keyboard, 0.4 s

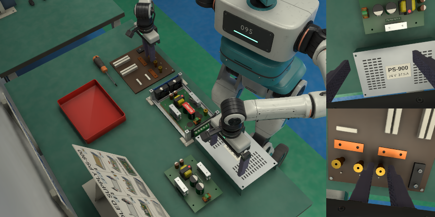R -155 1227 1163, 0 100 0, -56 0 83, 28. L 123 1099 576, 0 100 0, -56 0 83, 128. Base. Camera 1267, -6 81 58, 100 8 0

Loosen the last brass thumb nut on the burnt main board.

R> d13 r35 s27 e17
